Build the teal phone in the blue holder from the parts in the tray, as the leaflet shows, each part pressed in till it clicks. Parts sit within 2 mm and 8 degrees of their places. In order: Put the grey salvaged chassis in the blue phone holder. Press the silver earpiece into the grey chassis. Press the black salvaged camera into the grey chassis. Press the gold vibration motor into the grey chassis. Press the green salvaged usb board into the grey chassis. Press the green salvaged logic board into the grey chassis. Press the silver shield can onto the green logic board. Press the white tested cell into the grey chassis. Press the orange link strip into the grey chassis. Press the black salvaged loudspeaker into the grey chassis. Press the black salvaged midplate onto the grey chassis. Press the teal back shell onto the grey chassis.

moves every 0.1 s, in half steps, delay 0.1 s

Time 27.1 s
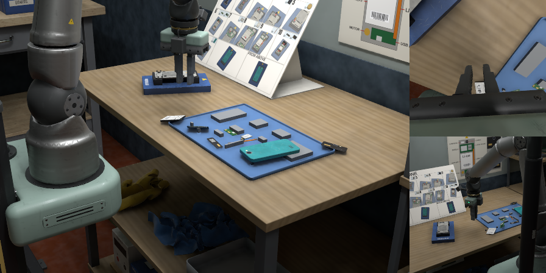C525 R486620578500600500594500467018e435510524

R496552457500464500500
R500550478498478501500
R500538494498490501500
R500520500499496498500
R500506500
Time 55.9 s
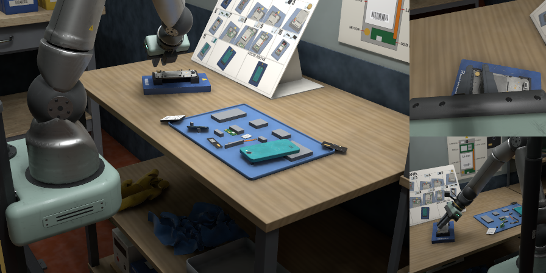C525 R467621625473566570593497538015e455515528

hold
R500500500500500500500
hold
hold
R497508503
R495516504503500501500
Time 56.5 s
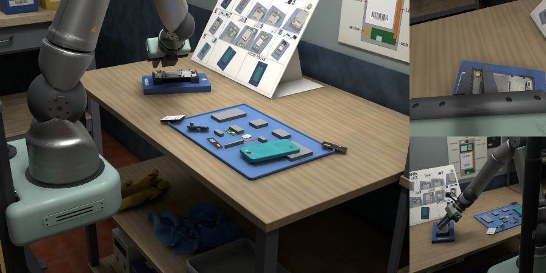C525 R467621625472564571593500537015e458516529

R497516503
R499512503
hold
R501504502
hold
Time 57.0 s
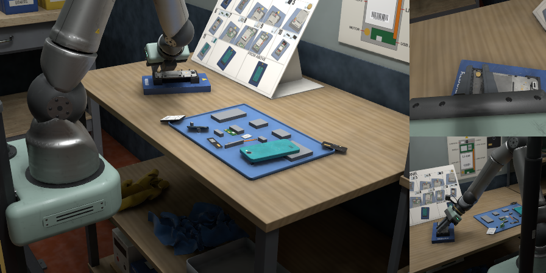C525 R466625626472563572593500537015e461518530

R500500500500500500496
hold
R500500500500500500497
hold
R500500500500500500497
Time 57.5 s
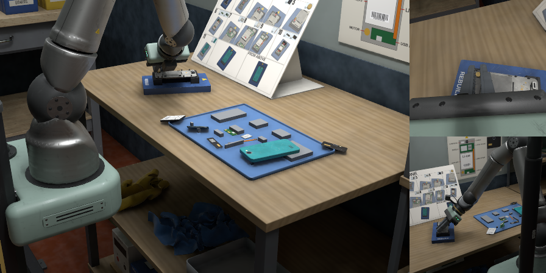C525 R466625626472563572593500537008e462518530

hold
hold
hold
R500482500
R500464496496500501500
R509464473487504510500
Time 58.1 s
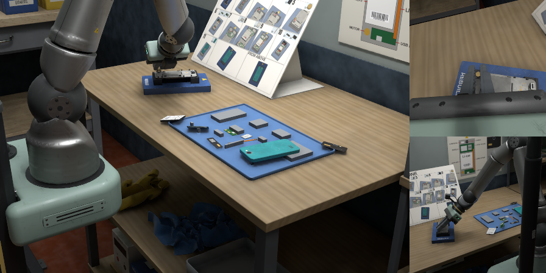C525 R466622626471563572593500537008e460517529

R520478447475510518500
R529490422463518525500
R532500408450522532500
R535504402440526534500
R536504402435532532500
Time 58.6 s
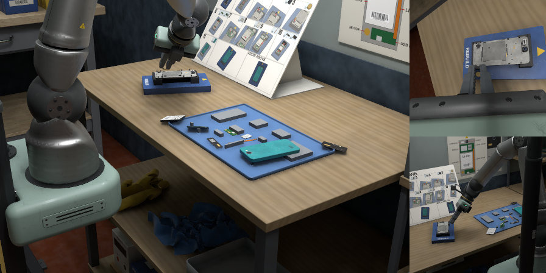C525 R473618607465577553594531517008e449513525

R535504404432534529500
R534506407429536528500
R534506407430536523500
R532502408429536517500
R533504405428536513500
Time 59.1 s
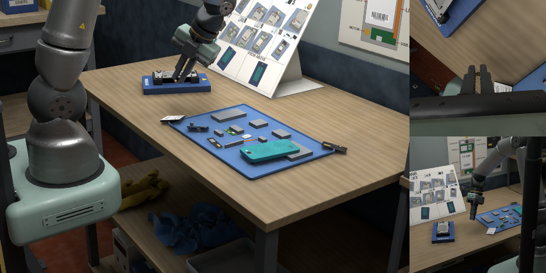C525 R482618581455588512579546460008e452514526

R533508405426536510500
R532518408433532505500
R529530415442526501500
R523542433455518501500
R515548457468512500500
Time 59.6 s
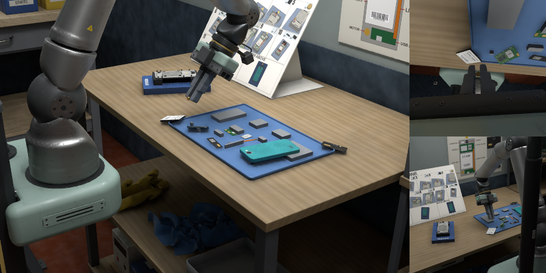C525 R491623556448581474558512419008e462518531

R506544478480508499500
R502536493489504500500
R500520500
R501508502499500498500
hold
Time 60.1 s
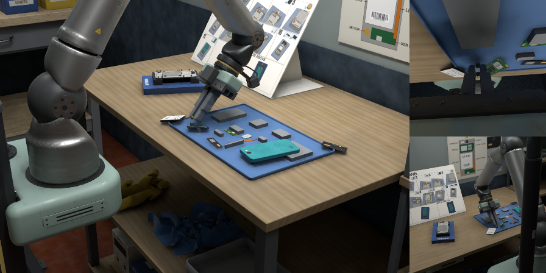C525 R493632552446577466553500415008e470524537

hold
R500502500
R500504500
R500504500499498503500
R500504500
R500504500
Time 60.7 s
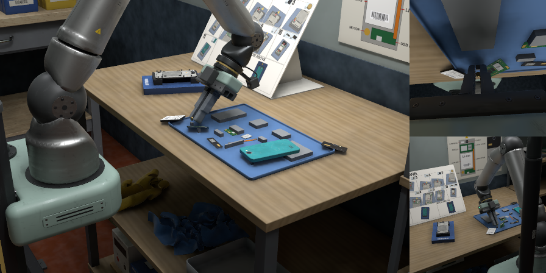C525 R493633552446577466554500416008e470524537

R500504500
R500504500
R500502500500500500507
hold
hold
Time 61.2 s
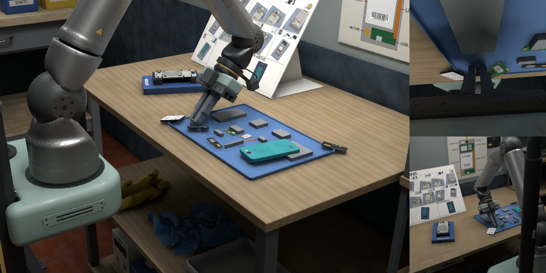C525 R493634552446577465554500416015e471525537

hold
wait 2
R500482500502500495500
R499464498508500488504
R494460496520500469500
R489468494531502449500
